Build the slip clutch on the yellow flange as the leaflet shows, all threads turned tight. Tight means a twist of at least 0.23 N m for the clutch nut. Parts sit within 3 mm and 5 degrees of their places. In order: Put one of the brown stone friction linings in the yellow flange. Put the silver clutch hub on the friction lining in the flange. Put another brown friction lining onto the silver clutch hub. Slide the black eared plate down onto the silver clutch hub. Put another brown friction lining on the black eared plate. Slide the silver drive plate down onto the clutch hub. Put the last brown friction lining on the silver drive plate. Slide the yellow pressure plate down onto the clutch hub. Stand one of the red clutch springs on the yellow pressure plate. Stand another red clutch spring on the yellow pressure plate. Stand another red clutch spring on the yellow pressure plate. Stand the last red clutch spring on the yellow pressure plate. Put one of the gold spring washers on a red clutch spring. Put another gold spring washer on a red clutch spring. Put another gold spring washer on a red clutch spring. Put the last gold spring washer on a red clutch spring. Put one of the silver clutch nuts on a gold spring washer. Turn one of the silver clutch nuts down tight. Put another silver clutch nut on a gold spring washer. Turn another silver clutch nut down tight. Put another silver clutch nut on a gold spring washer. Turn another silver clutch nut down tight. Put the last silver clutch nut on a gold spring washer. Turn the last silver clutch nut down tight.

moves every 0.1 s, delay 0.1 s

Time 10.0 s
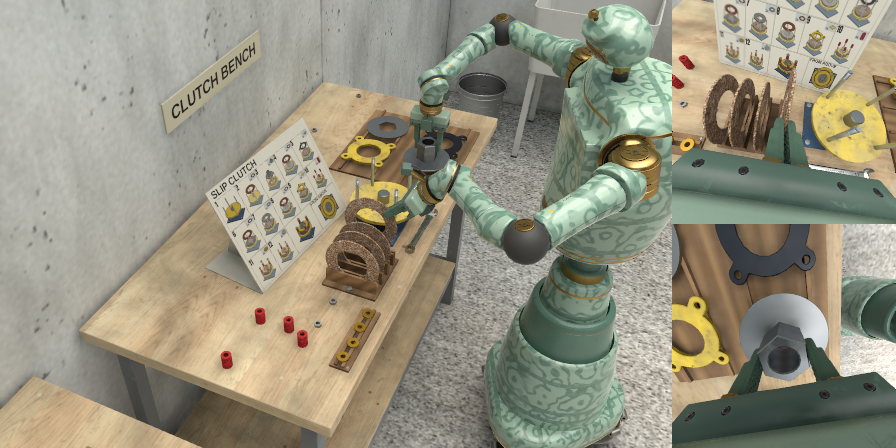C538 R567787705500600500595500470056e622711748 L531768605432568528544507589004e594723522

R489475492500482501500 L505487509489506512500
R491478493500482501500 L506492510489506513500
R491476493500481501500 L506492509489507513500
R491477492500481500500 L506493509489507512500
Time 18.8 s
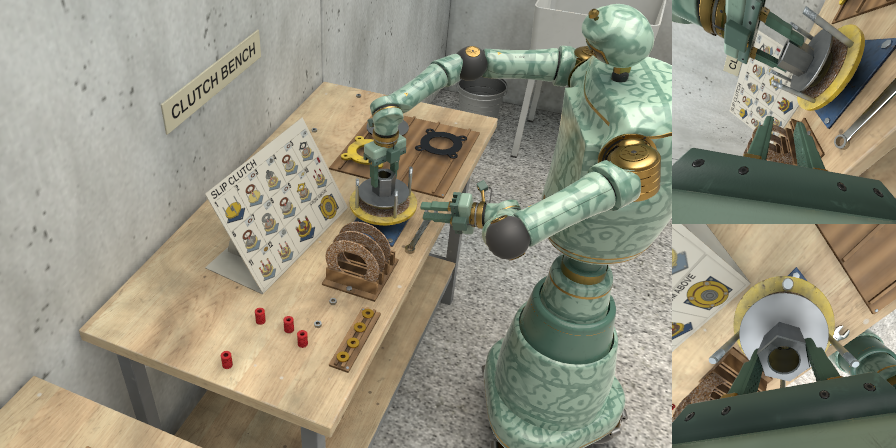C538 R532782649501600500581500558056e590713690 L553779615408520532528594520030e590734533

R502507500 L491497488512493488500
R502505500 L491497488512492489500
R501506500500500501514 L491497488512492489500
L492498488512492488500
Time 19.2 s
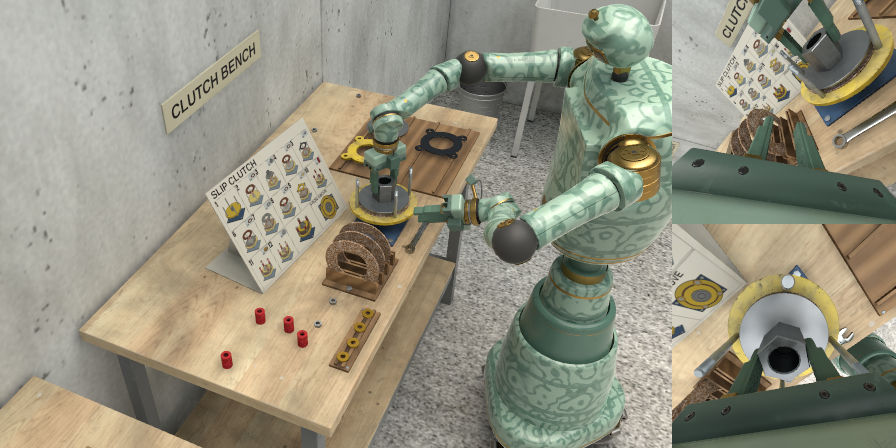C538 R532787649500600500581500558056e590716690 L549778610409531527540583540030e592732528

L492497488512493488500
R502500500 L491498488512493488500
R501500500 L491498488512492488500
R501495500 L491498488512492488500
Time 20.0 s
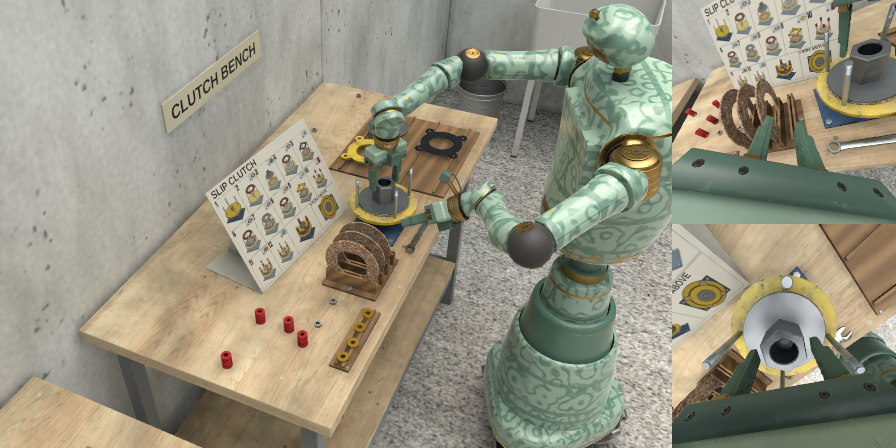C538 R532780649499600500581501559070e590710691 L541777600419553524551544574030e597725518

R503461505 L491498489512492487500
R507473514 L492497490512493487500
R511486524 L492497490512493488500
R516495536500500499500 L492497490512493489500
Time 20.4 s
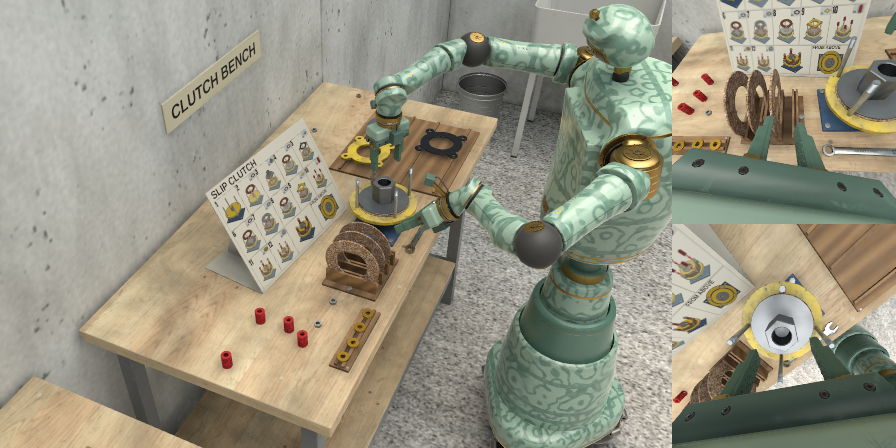C538 R534767653499600500581501559070e592702699 L537776595427564526548521585030e599721514

R520500545 L492497490511493489500
R523502549 L494497492508494491500
R523503549500501500500 L497497495506496494500
R524505548500503500500 L499498498
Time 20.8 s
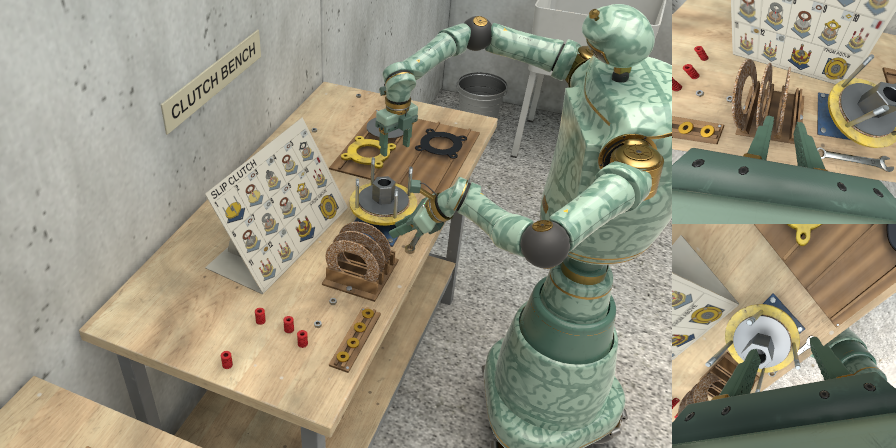C538 R542766671499600500581500559070e599700719 L534775592434570529542501591030e601719512

R525507547500505499483
R527511545501508499500
R529514543501511499500
R530517540500514500500
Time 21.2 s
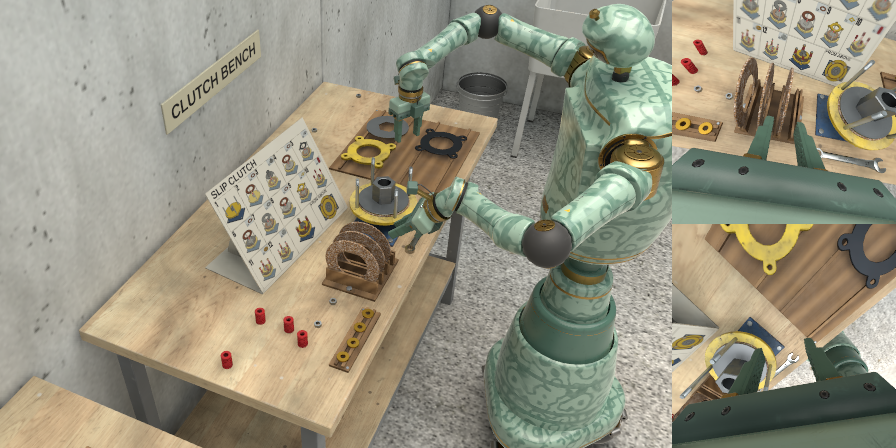C538 R553770690500600500586500551053e611701736 L534775591435570530541499591030e601719512

R530519536500516500500
R531520535500518499500
R531519535500518499500
R531519535500518500500
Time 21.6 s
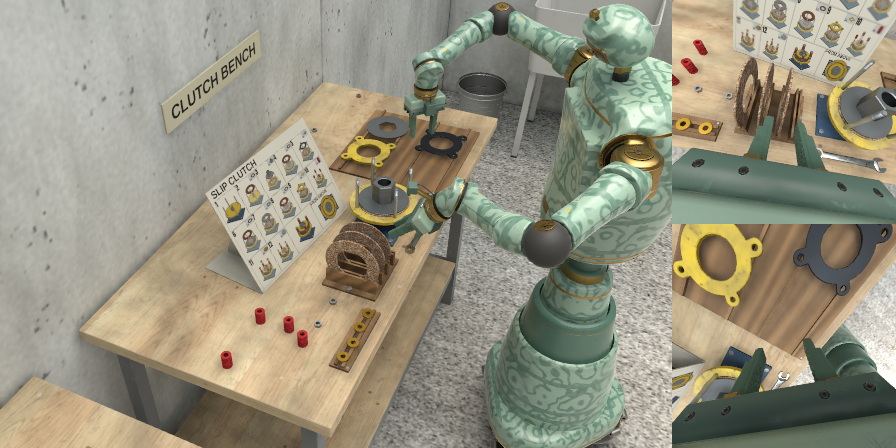C538 R565778706500600500596500529053e624706749 L534775591435570530541499591030e601719512

R530520534500518500500
R530520534500518499500
R530520534500517499500
R530520534501517500500
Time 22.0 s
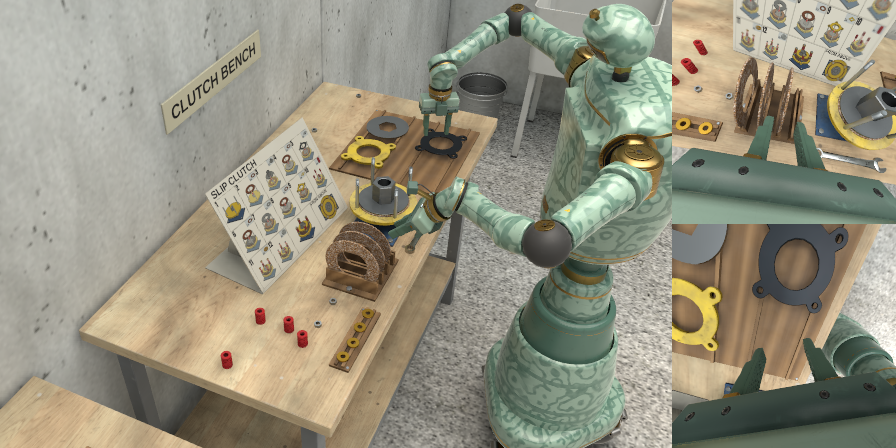C538 R578787721500600500600500502053e640711758 L534775591435570530541499591030e601719512

R530519534501517500500
R530519534500518500500
R530519533500518500500
R526516529500515500500
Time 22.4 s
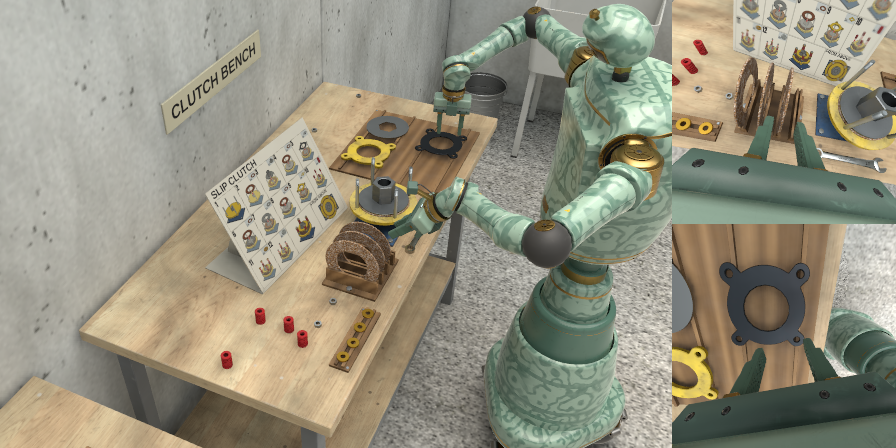C538 R591795735500600500597500476053e656715762 L534775591435570530541499591030e601719512

R521513524500512500500
R514510516500508500500
R509506510501505500500
R504502505
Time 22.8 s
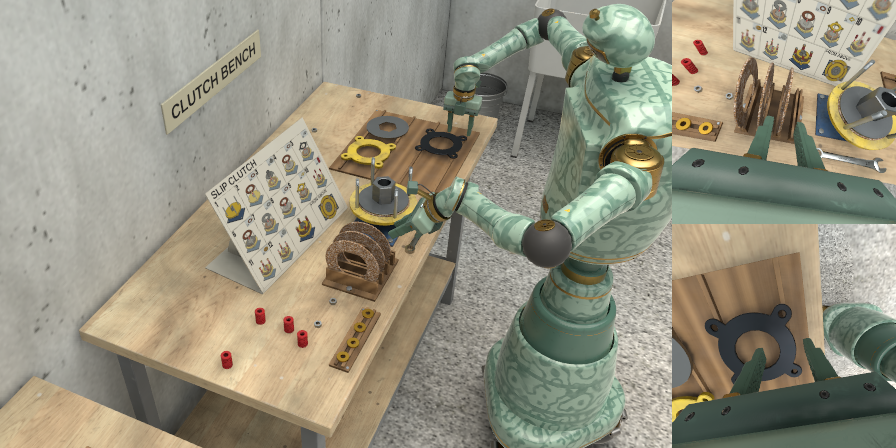C538 R599801744500600499592500462053e663716763 L534774591435570530541499591030e601719512

R502500501500501500500
hold
hold
hold
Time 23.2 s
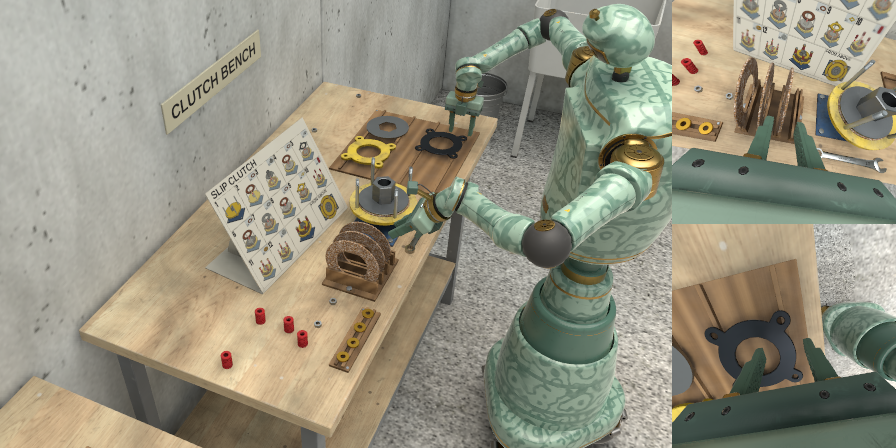C538 R599801745500600500592500460053e664716763 L534775591435570530541499591030e601719512

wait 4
R499500501 L500500500
hold
R499500500
L500500500
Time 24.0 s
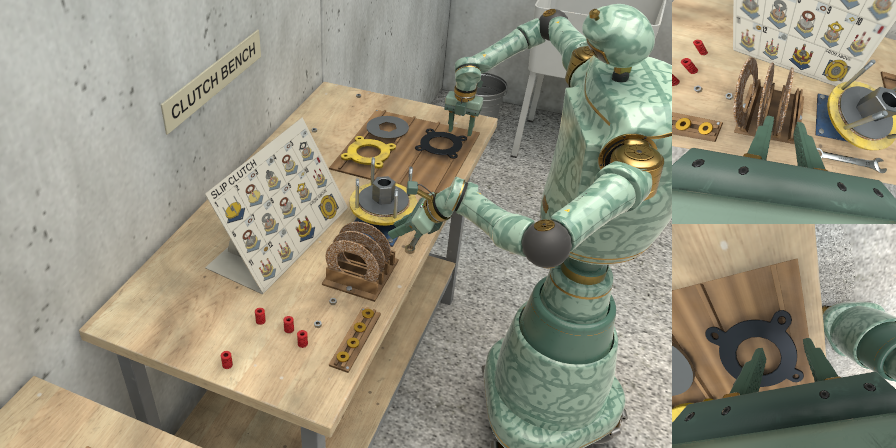C538 R599801745500600500592500460053e663716763 L534775591435570530541499591030e601719512

hold
hold
R499499498
R498499494
R496500489
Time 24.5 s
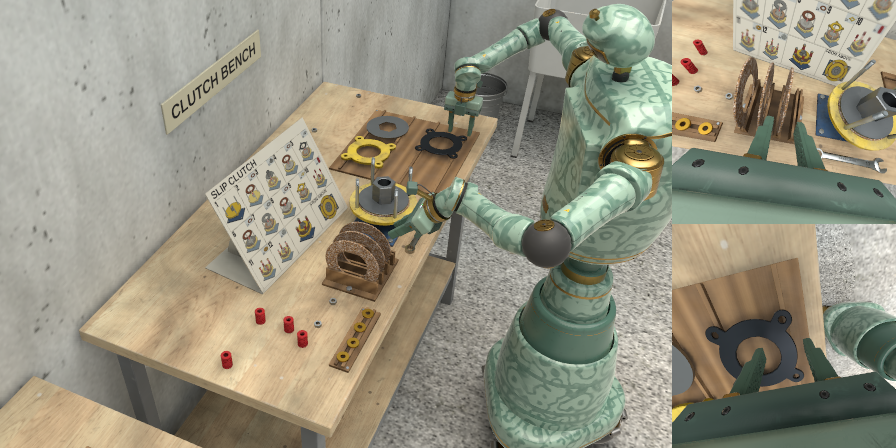C538 R598801744500600500592500460053e662716763 L534775591435570530541499591030e601719512

R495500486
R495500488
R497500492
R499500496
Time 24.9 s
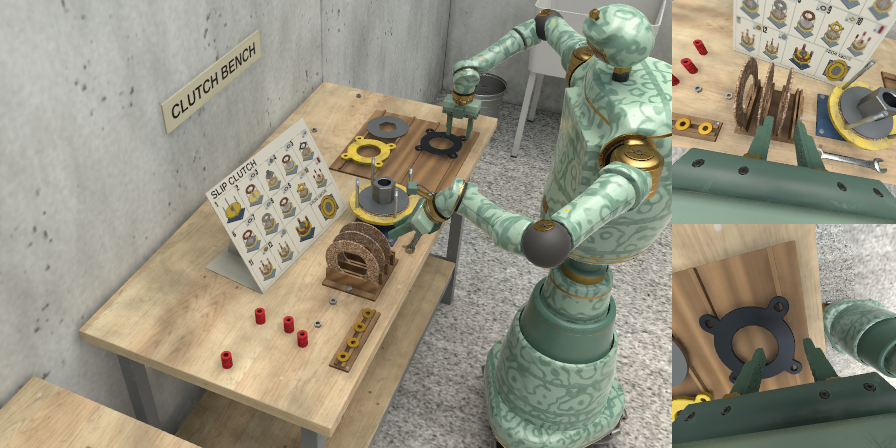C538 R596801740500600500592500460053e659716762 L533775591435570530541499591030e601719512

hold
hold
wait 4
R500503500 L498503501
R500507500 L495506502
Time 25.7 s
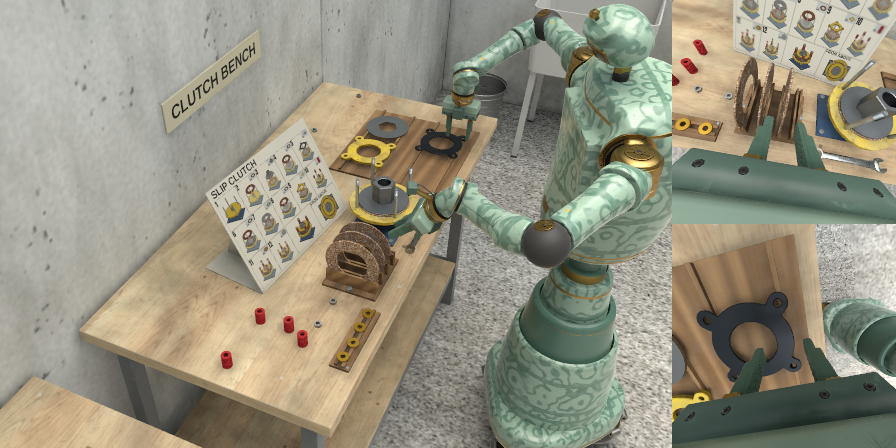C538 R596802739500600500592500460053e658716762 L533775591435570530541499591030e601719512

R501513500 L491510504
R502517500 L487513506
R501516500 L487514506500500499500
R500513500 L489512505
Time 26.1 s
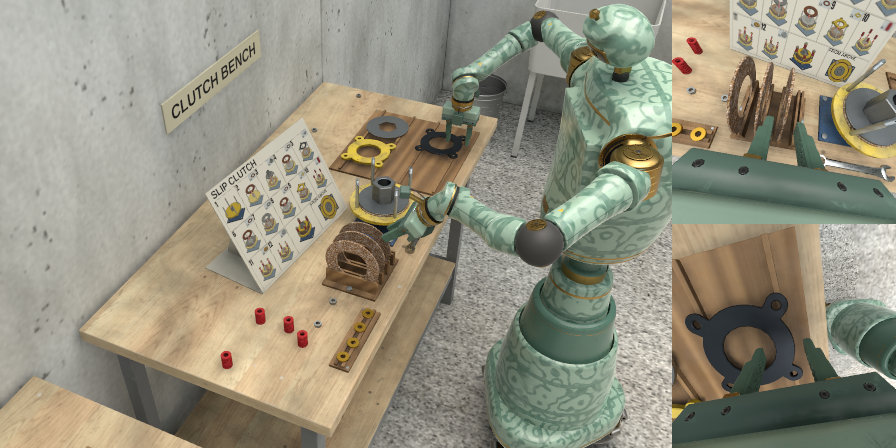C538 R597808739500600500592500460053e656718762 L528781594435570530541499591030e598722516

R500510500 L492509504
R501508500 L495507503
R501504500 L498503502
L499500500
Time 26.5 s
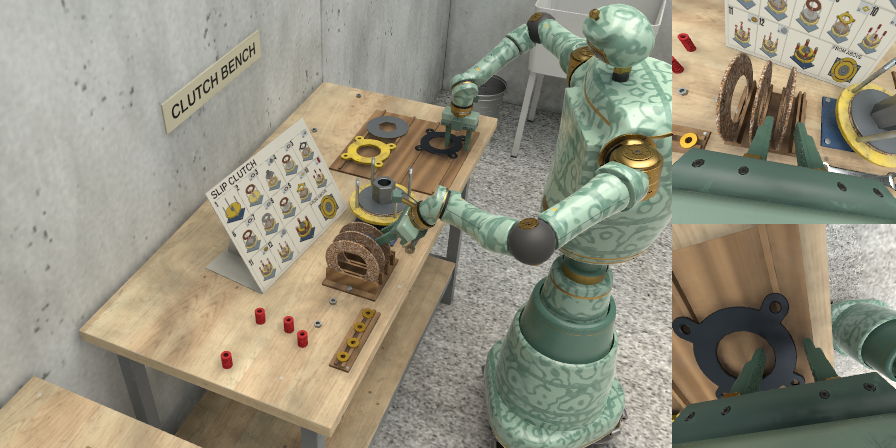C538 R597812739500600500592500460053e654718761 L526784595436571530541499591030e596724519

hold
L500499499500500500470
hold
R500500500
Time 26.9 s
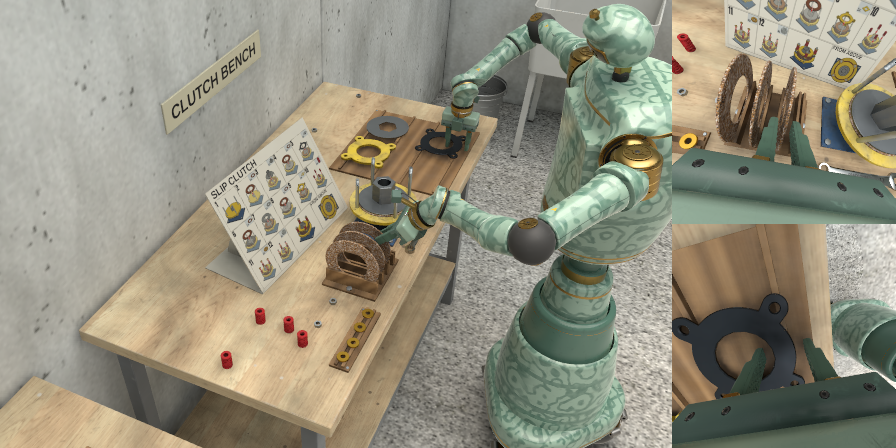C538 R597812739500600500592500460053e655718761 L525784595436571530541499591003e596724519

hold
R500500500500500500460
R500499500500500500460
R500499500500500500465
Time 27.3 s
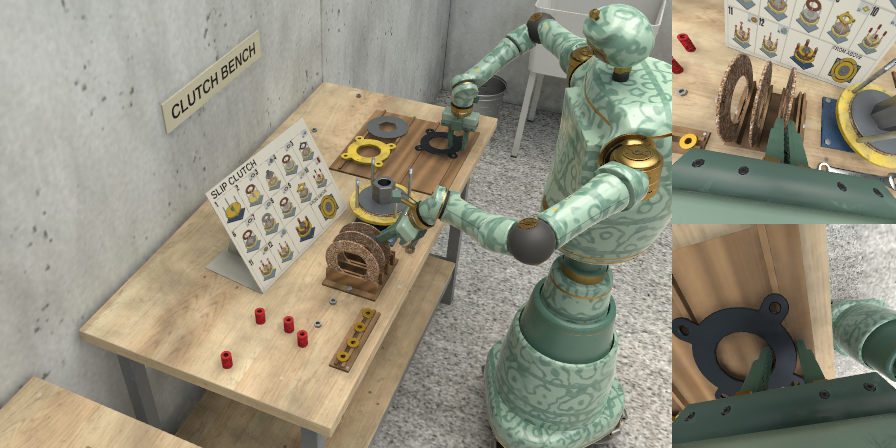C538 R597812739500600500592500460030e654718761 L525784595436571530541499591003e596724519

R500499500
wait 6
R500493500 L501494500499500501500
R500486499500499500500 L501486500
R498474498500498500500 L501473500499501502500e500482497
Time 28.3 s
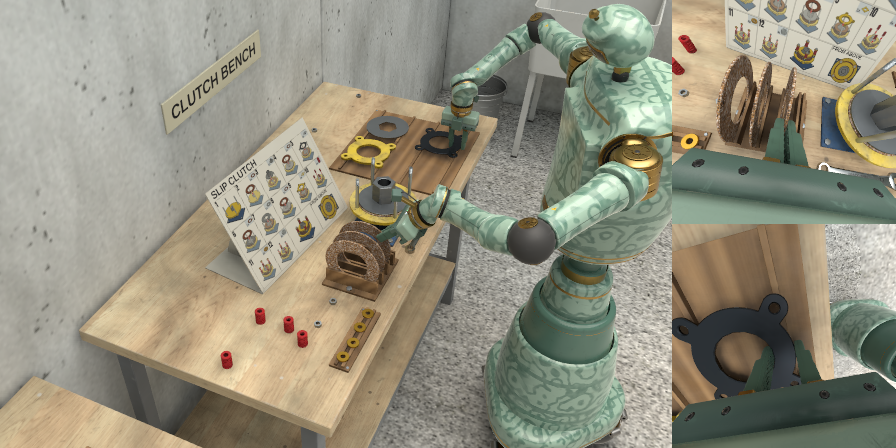C538 R597810739501600499592499461030e655718762 L525781595435570529541500591003e596722518

R496463496500495501500 L502463501497502503500
R491463493500490501500 L502462503495503505500
R487470490501485501500 L503466505493504508500
R485478487501483500500e484492498 L505478509491505510500
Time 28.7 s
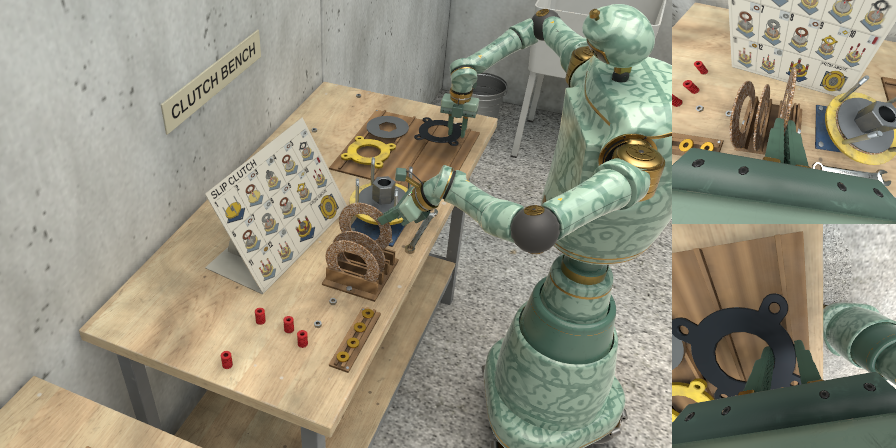C538 R593796736501600499596499474030e656716762 L527767596432568528545509589003e596714518

R484483486500482501500 L506486512489506512500
R484486488500482501500 L506492513489506513500
R485487488500482501500 L506492513489507513500
R484486487500482501500 L507493513489507512500
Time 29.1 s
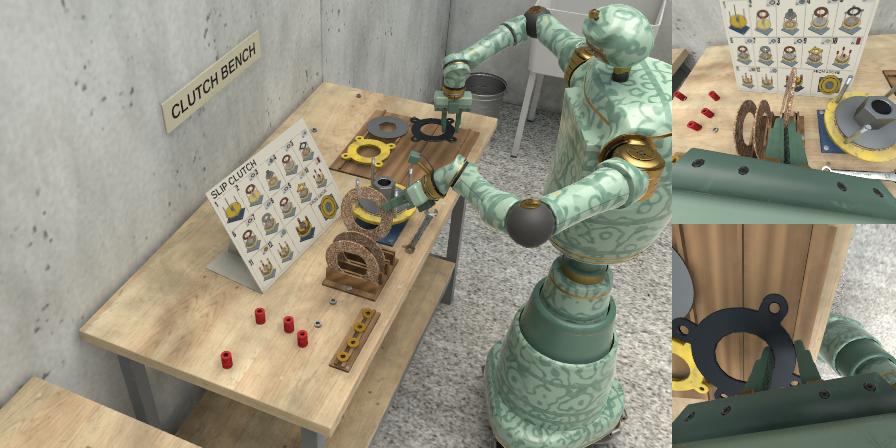C538 R587791731501600500600499500030e649713760 L529762602422558524549532582003e594714521

R484486486500482501500 L507493512488507512500
R484487486500482501500 L506494512488506513500
R485487487500482501500 L506494512489506513500
R485486488500483501500 L506494512489507512500
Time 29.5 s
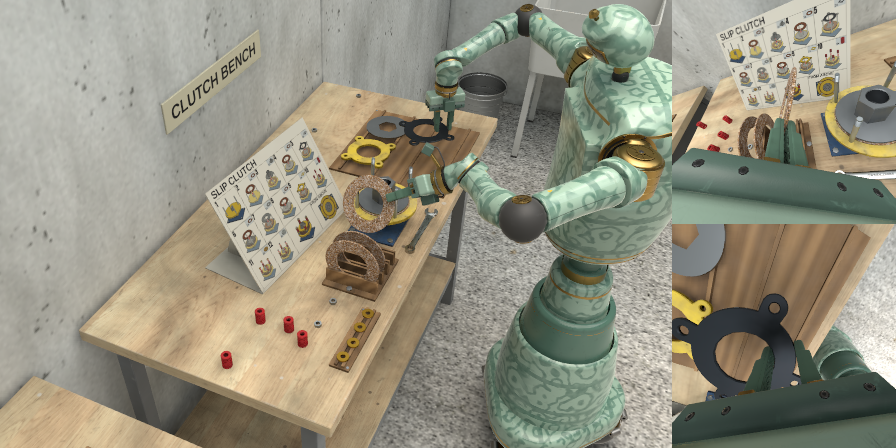C538 R580786725502600500596498528030e641710758 L531760607415547522548554570003e591715526

R485486487500483501500 L506494511489507512500
R485486486499482501500 L505494511489506513500
R484486487499482502500 L505494512488506513500
R484486487500482502500 L506496514488507513500
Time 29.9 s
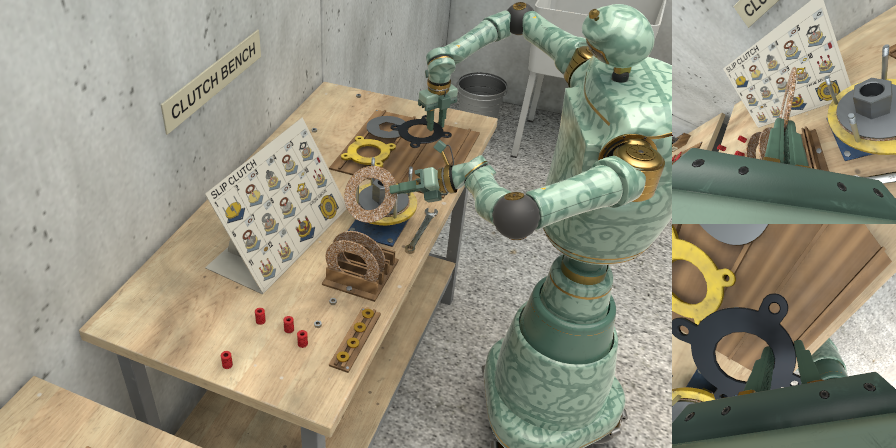C538 R573781720501600500585499552030e634708755 L533758612409535523542573554003e588716530

R485487487500482501500e484491491 L507498516489507512500
R485487487500482501500e485490490 L508502518489506512500
R485486487499482501500e485491490 L509504522489506512500
R485486487499482501500e484493489 L510507526488507513500
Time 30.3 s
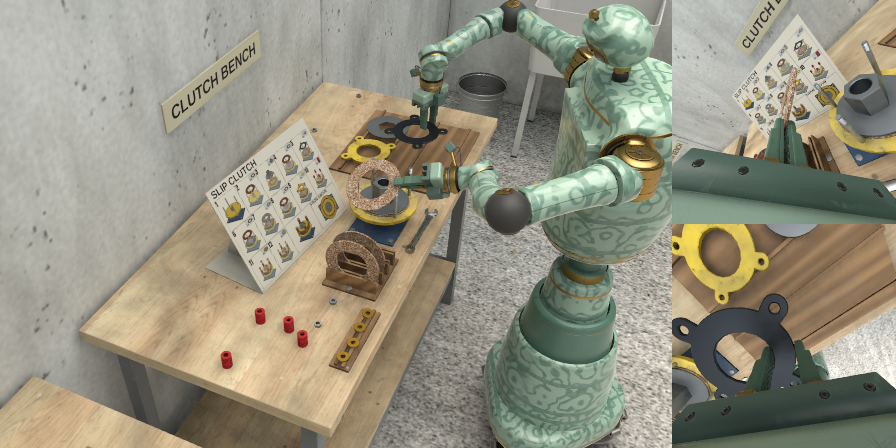C538 R566776714501600500568499573030e627704750 L536758620406522527532587537003e585719538

R485486487499483501500e487492490 L511508528488507513500
R485486487500483501500 L511509529489507512500
R486487488500484501500 L511509528489506512500
R490491491499488501500 L511509528488506513500
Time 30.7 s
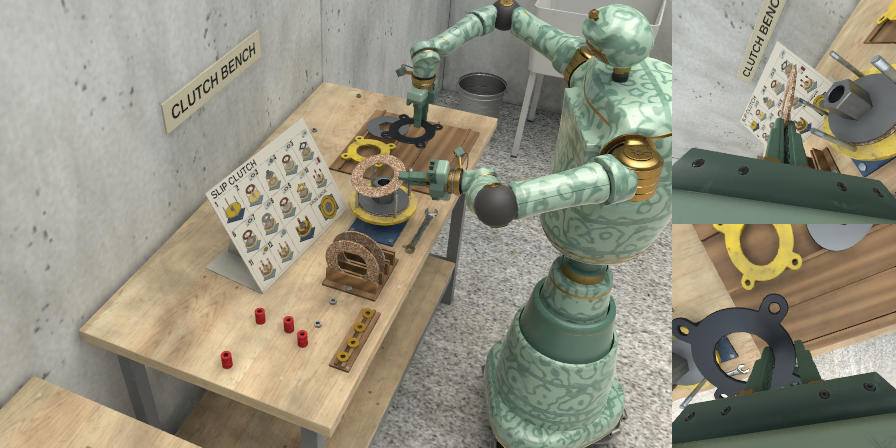C538 R560771709501600501547499588030e621700745 L540762632406510533517597519003e583724550

R494493494499493501500 L511509528489507512500e497506530
R498496498499497500500 L509510524490506510500e498504527
R500497499 L508511520491505509500
L505512512495503506500
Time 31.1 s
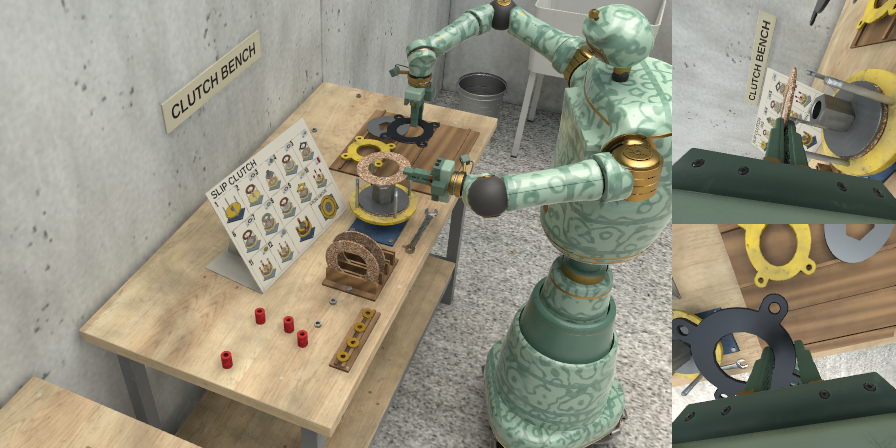C538 R558770708501600500541499591030e619700744 L544767642408501540502600503003e582727561

R500497499500500501500 L503511505
L502507500
R501498499499500501500 L501502499500500500500
hold
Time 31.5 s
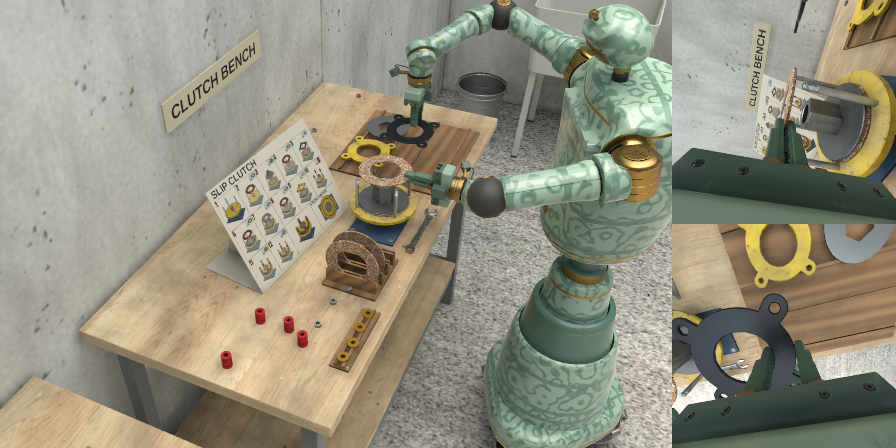C538 R558770708501600501541499591030e619700744 L544770644409500541500600501003e582729563

hold
hold
hold
L501499500
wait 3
L500502499
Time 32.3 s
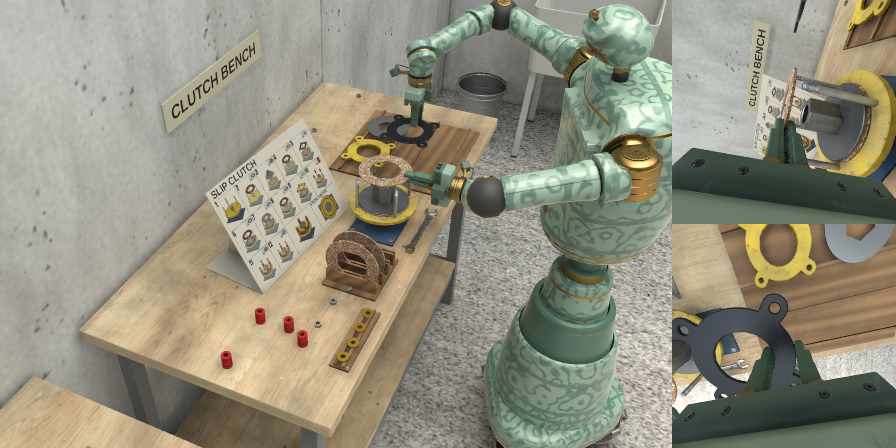C538 R558770708500600500541499591030e619700744 L544770644409500541500600501003e582729563

L499506499
L500508499
L500510499
L501515499
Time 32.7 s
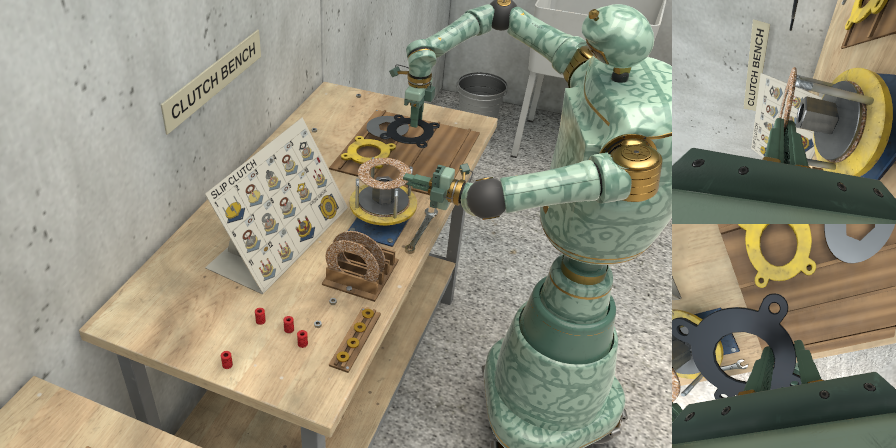C538 R558770708500600500541499591030e619700744 L544774644409500541500600501003e583731564

L501520500
L501524500
L501527500499500500500e507522502
L501524499498500498500e506517499
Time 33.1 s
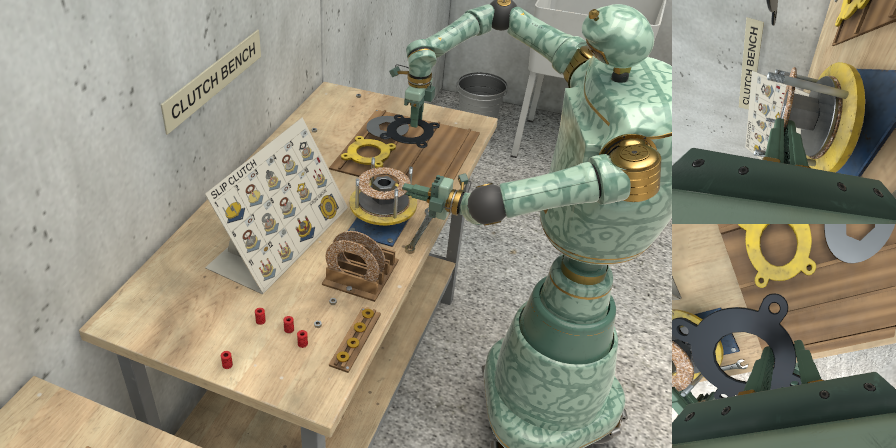C538 R558770708500600500541500591030e619700744 L544784644409500541500600501003e585739566

L501519499498500495500e503508499
L501512499498500494500e501502499
L501508500498500495510e500502497
L501503500499500498506
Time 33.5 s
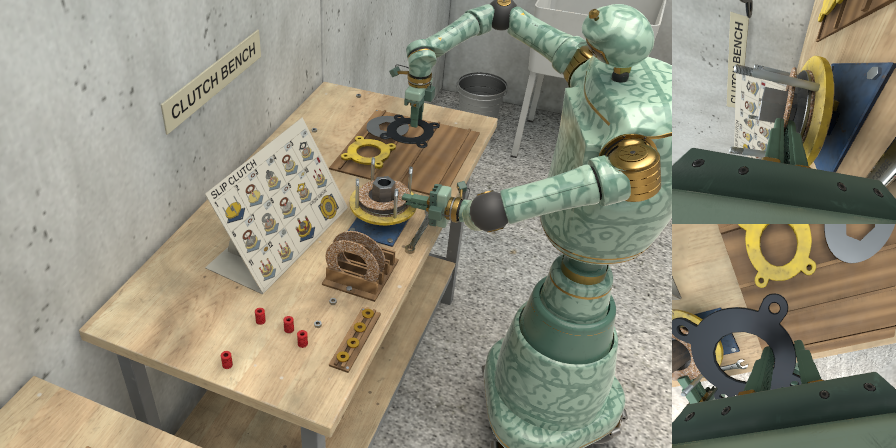C538 R558770708500600500541500591030e619700744 L544790644409508540508600498013e586741565

L501501500
hold
R500497499
R498498495 L506499498
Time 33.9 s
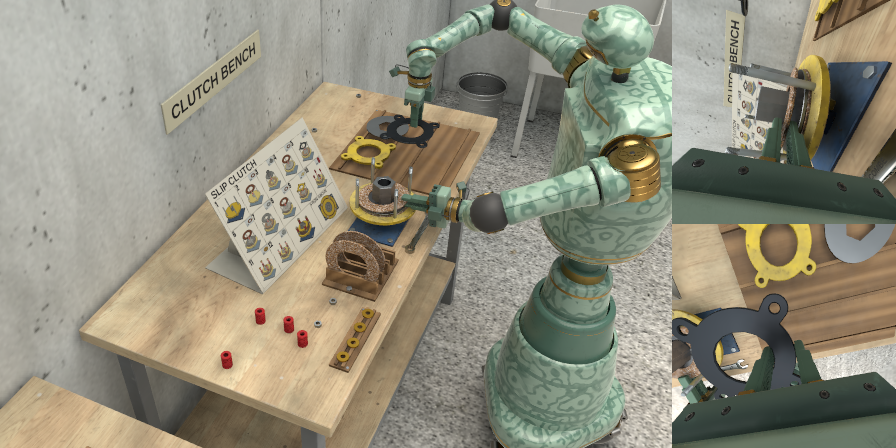C538 R558770708500600500541499591030e619700744 L544791644409508540508600498009e586742565

R496498489 L511499496
R492498478 L513499494
R487498468 L513499495
R483499460 L506500497500500500500
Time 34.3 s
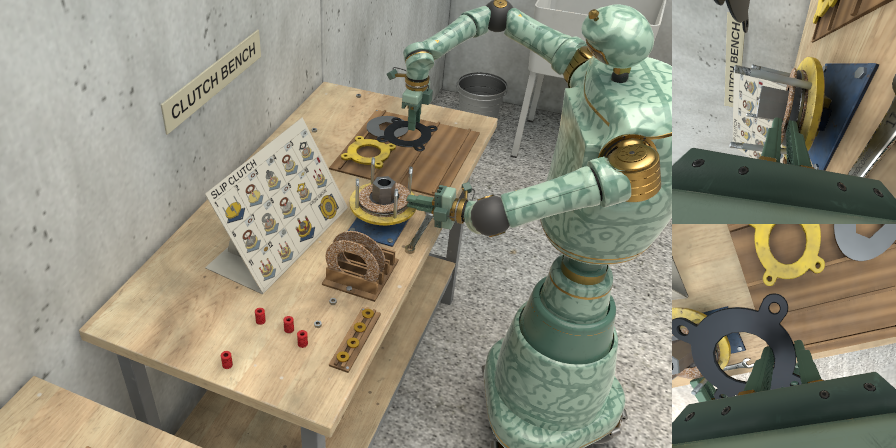C538 R554770700501600501541499591030e613700739 L548791642409508540508600497009e586743563

R481499455 L499501500
R480499453 L495500502
R480498453 L497499502
R480498453 L501498500
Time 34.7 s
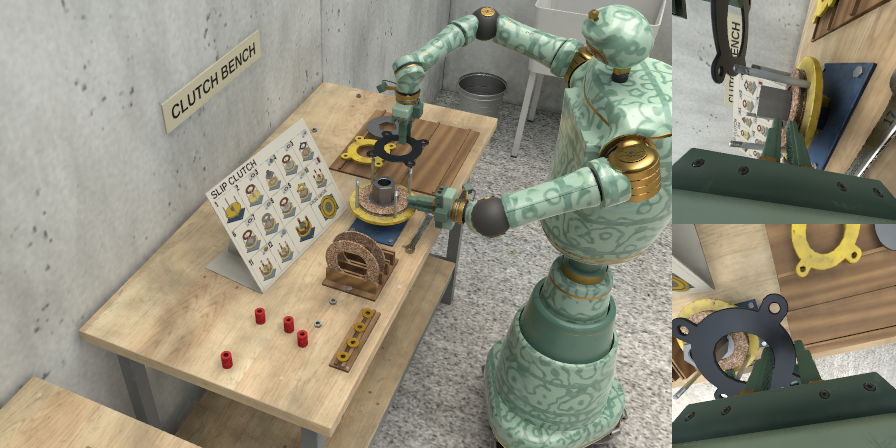C538 R546770680501600501541499591030e602700724 L547791642409508540508600497009e586743563

R481498454 L506495497501500501516
R483498460 L511489495501500503500
R487498469 L514482494502500504500
R492501480 L513477495502500504500
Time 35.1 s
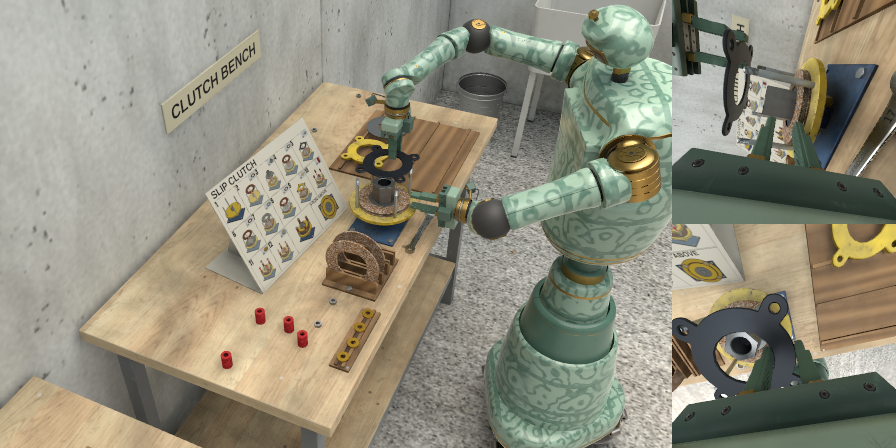C538 R538770664501600501541499591030e594702708 L551787641409505541505600499025e587743560

R496503490 L511475496502500504500
R499502497 L507480497501500504500
L504487498
hold
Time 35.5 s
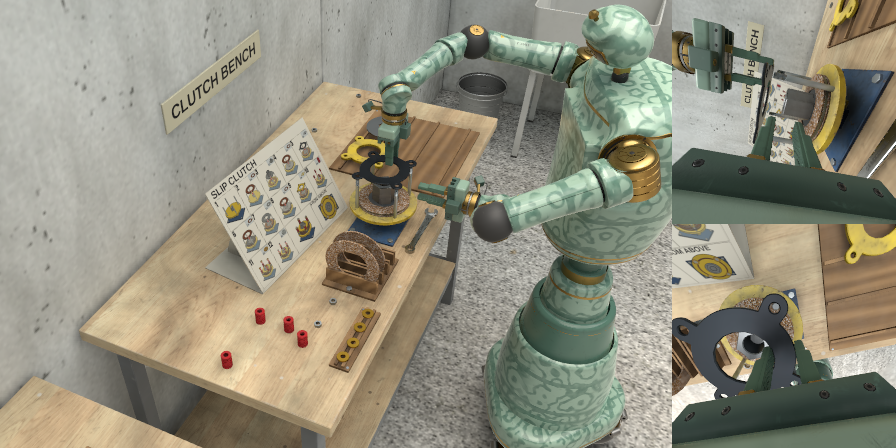C538 R537772661501600500541500591030e593703705 L554779639409500541500600500025e586742557

L502497500
L501499500
R500498500
hold
